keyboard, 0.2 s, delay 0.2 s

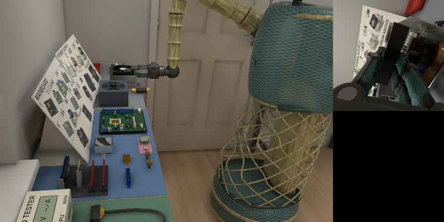R -151 548 1567, -98 1 -18, 1 100 1, 24. Base. Camera 638, 3 45 89, 100 -7 0

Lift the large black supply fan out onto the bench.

> d12 r26 s19 i2 q1 l12 x24
